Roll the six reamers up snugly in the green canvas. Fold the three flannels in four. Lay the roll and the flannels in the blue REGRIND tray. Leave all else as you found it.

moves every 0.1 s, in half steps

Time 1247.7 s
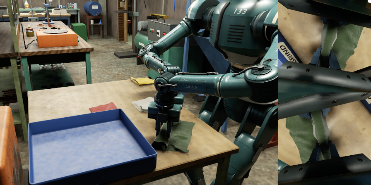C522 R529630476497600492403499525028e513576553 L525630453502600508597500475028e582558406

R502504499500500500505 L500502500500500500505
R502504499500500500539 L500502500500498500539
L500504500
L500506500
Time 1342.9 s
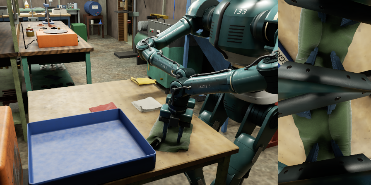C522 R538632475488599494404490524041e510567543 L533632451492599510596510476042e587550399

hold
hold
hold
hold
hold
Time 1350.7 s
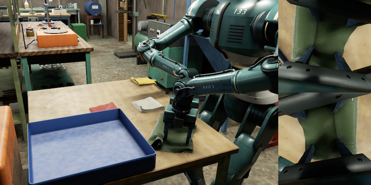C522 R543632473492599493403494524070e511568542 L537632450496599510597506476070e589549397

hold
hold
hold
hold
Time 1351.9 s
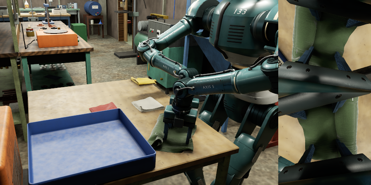C522 R543632473492599493403494524070e511568542 L537632450496599510597506476070e589549397

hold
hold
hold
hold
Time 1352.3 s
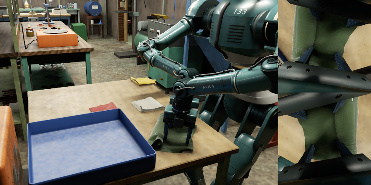C522 R543632473492599493403494524070e511568542 L537632450496599510597506476070e589549397

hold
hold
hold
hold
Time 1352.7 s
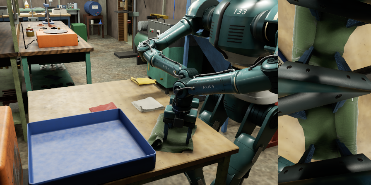C522 R543632473492599493403494524070e511568542 L537632450496599510597506476070e589549397

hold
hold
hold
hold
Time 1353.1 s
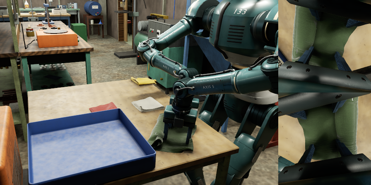C522 R543632473492599493403494524070e511568542 L537632450496599510597506476070e589549397

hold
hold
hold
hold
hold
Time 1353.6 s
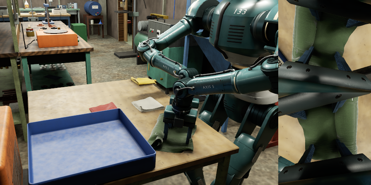C522 R543632473492599493403494524070e511568542 L537632450496599510597506476070e589549397

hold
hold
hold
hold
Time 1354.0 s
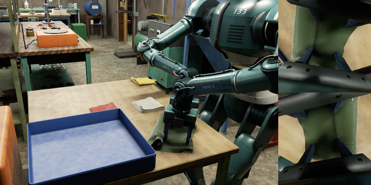C522 R543632473492599493403494524070e511568542 L537632450496599510597506476070e589549397

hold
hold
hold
R503510501 L504510498
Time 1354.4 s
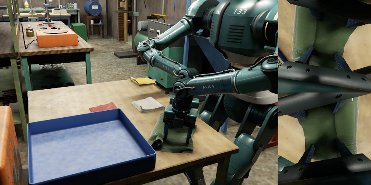C522 R543632473492599493403494524070e511568542 L537632450496599510597506476070e589549397

R503512501 L504514498
R503514501
L504516498
hold
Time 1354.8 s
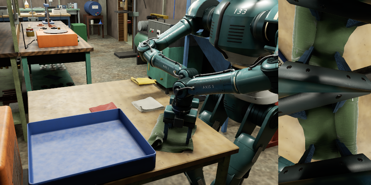C522 R543632473492599493403494524070e511568542 L537633450496599510597506476070e589549397

hold
hold
hold
hold
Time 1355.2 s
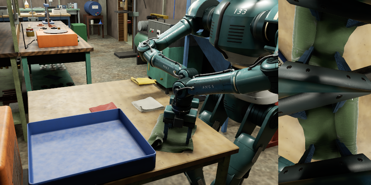C522 R543632473492599493403494524070e511568542 L537633450497599509597505476070e589549398

hold
R504516500
R506516499 L508516498
R508516498 L510516497501500502500
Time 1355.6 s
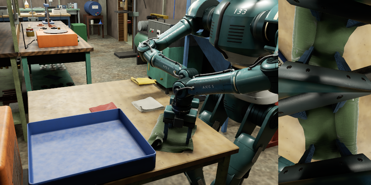C522 R543632473492599493403494524070e511568542 L537633450497600509597506476070e589549397

R511516499 L512516496
R511514499502500504500 L513516496
R511516499 L515516495503500501500
R511516499 L515518495
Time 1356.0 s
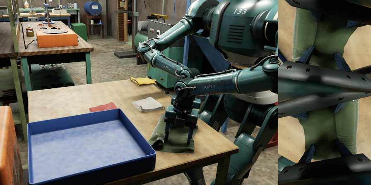C522 R544632473492599493403494524070e512568541 L539632450496599510597506476070e590549397

R511516499 L513518496
hold
R505516502
hold
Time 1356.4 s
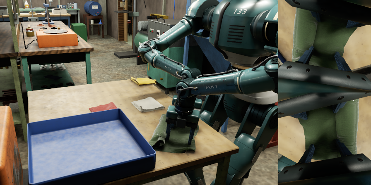C522 R545632472492599493403494524070e512569540 L539632450496599510597507476070e591549396

hold
hold
hold
hold
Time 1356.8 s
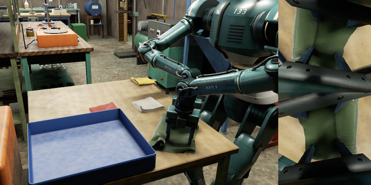C522 R545632472492599493403494524070e512569540 L539632450496599510597507476070e591549396

R504516503503500501515 L508518498501500502515
hold
L507518496502500499500
L509518496
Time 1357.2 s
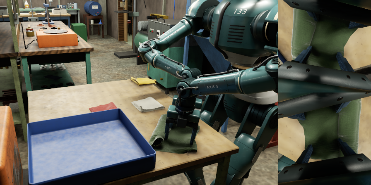C522 R545632472492599493403494524082e512569540 L540632450495599510597507476082e591549396

hold
L507516496
R504516503
L507518496
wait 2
R502510504 L507510496
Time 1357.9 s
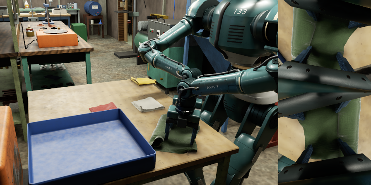C522 R545632473492599493403493524083e512569540 L540632450495599510597507476083e591549396

R504502503 L509504496
R505492502 L507492496
R506480499 L507480496
R505476497500502500500 L505476497
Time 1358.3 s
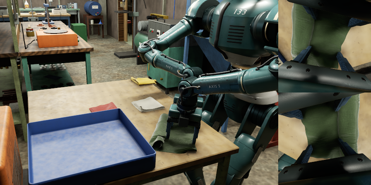C522 R546630473492599494403493524085e512568539 L541630449496599510597507476085e593548395

R504482498 L504482498
R502492499 L502492499
hold
hold
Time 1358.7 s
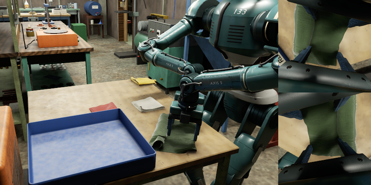C522 R547627473492599494403493525085e512567539 L542628449496599511597507476085e593547394

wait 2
R500500500500496500479 L500502500498504501495
R498500501500492500500 L502500499497508504500
R496496500501484497500 L504496498497516508500
R494494501503476496500 L504494496495524512500
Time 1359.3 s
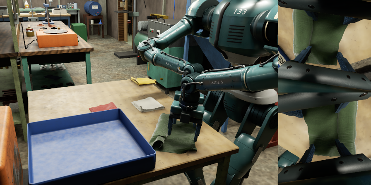C522 R546627473493600494402494518064e511567539 L542627449494599509595509470085e594546394

R493492499502470495500 L504494496494530514500
R491492500502466495500 L506494495493532517500
R491492500502464495500 L509494496493534517500
R492492502502464495500 L509492496491534518500
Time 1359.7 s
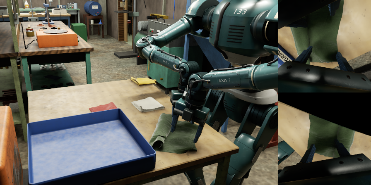C522 R545625473498600494400497494064e509564540 L544626448484598507584517448080e598545392

R491490500502464495500 L506492495491534518500
R491490500504464494500 L506492495494534519500
R491492500504464494500 L506494495493534517500
R491492500502464495500 L507494496493534517500
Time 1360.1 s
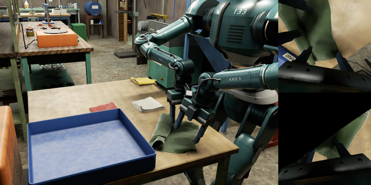C522 R543623473503600496404501471064e508560541 L545624447474596507567523430080e604543389

R490492498502464495500e494480496 L506494499491534518500
R491494496502464495500 L507496501491534518500
R493498490499464498500 L507500505489532519500
R493500486496466497500 L505504511488532520500
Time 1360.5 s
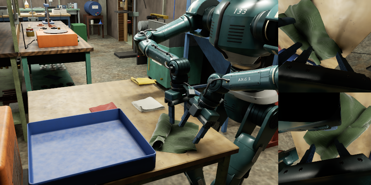C522 R541622472507600498417504444064e507557540 L547623447462592508541525413080e609543388

R493502481496466497500 L505506515487532518500
R492502479496464497500 L505506518487530518500
R493504481495464498500 L505508518486530521500
R491504482495464498500 L503508519486530521500
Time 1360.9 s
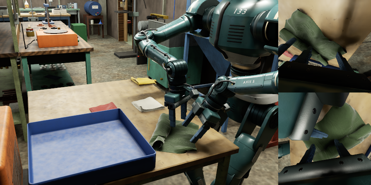C522 R539622468509600497435504424064e507557538 L548625451451587509516519403080e610546388

R492504479495464498500 L504508516486530521500
R492504479496464497500 L504508516486530521500e503510501
R492502479496464497500 L505508518485530519500e503512501
R492502479495466498500 L503506519487530518500e505512502
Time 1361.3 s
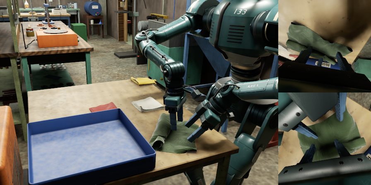C522 R538623463512599497458502409064e508556535 L548626454441580512492509401080e611549388

R494504483495470498500 L504508516488526517500e507512501
R494510487497476499500 L504510512489522514500
R496514493498484501500 L502512508494514510500
R500516496 L501514502
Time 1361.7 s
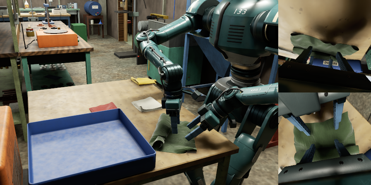C522 R537625460513599497475500403064e510557533 L549628457436575516476500403080e612551389

R500516500500498500500 L500514500
R500514500 L498512501
R500510500 L500510500
R500506500
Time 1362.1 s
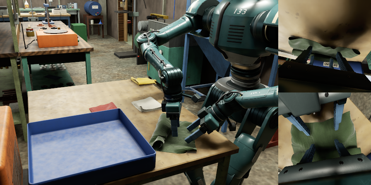C522 R537627460513599497476500403064e510558532 L549631457435574516475500403080e612553389

hold
hold
hold
L498502501
L498506501
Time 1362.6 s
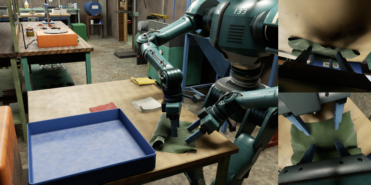C522 R537628460513599497476500403064e510558533 L549631457435574516475500403080e612553389

L500508500
L500508500
L502510499
hold
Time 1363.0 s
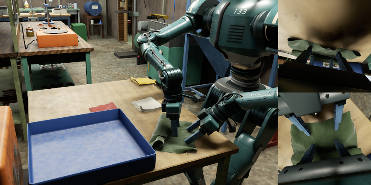C522 R537628460513599497476500403064e510558533 L549632457435574517475501403079e612554390

hold
L502510499
L502512499
L502514499
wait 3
R499504498
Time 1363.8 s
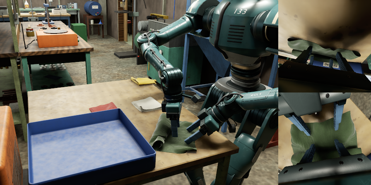C522 R537628460513599497476500403064e510558533 L549632457434574517475501403079e612554389

R497510499
R498514501
R498516501
R497514499
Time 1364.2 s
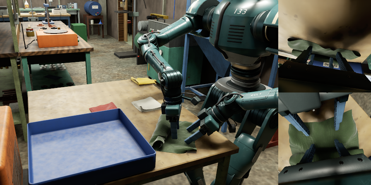C522 R536630460513599497476500403064e511559532 L549632457434574517475501403079e612554389

R497510499
hold
R500502500499500498500
hold
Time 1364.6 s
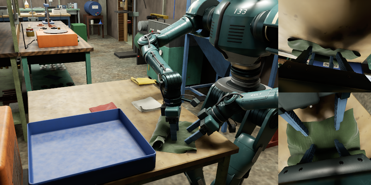C522 R536631460514599497476500403064e511560533 L549632457434574517475501403079e612554389

hold
hold
R497500499
R496500500
R492500502
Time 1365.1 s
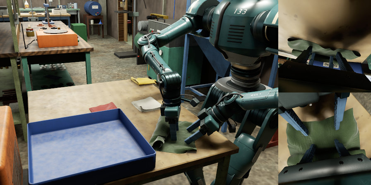C522 R536631460514599496476500403064e511560533 L549632457434574517475501403079e612554389

R490502503
R492502502
R492500502
R492500502
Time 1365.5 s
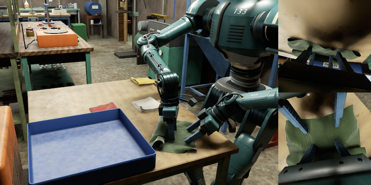C522 R534632461514599496476500403064e511560534 L549632457434574517475501403080e612554389

R491500500
R491500500
R492500502
R490502503
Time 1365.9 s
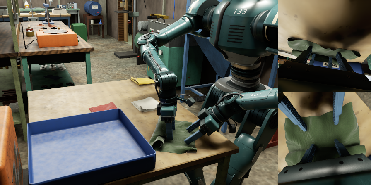C522 R532631461514599496476500403064e510560534 L549632457434574517475501403079e612554389

R490502503501500502500
R490502503
R492500502
R492500502
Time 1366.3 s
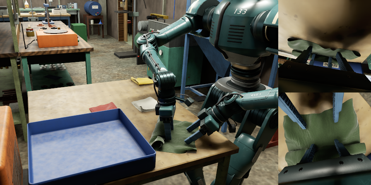C522 R531631462513599497476500403064e510560535 L549632457434574517475501403079e612554389

R492500502
R494502501
hold
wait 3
R496502500
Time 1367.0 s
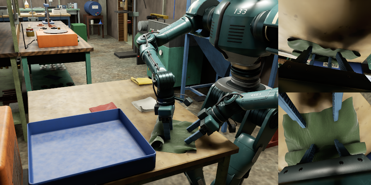C522 R530631462513599497476500403064e510560535 L549632457434574517475501403079e612554389

R494502501
R492502502
R490502503
R490502503
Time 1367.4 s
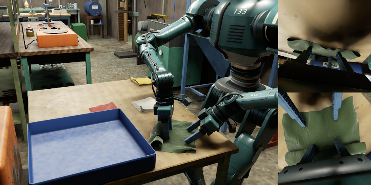C522 R530631462513599497476500403064e510560535 L549632457434574517475501403079e612554389

R489502501
R489502501500500500500
R487502502
R488502504
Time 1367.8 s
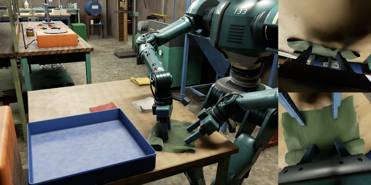C522 R528631462514599497476500403064e510560536 L549632457434573517475501403079e612554390

R488502504
R487502502
Re496492502
R489502501
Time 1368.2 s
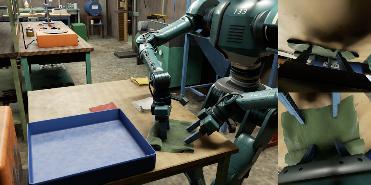C522 R527631463514599496476500403064e509559536 L549632457434573518475501403079e612554390

hold
R492502502
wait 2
R496502500 L504512498
R500500500 L504506498
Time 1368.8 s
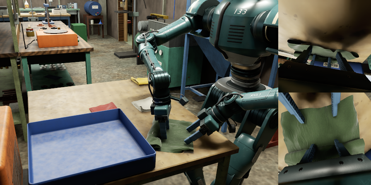C522 R527631463514599496476500403064e509559536 L549632457434573518475501403080e612554389

R506496499 L503496496
R513490498 L501486497
R515482499 L500478496
R513474503 L498478492
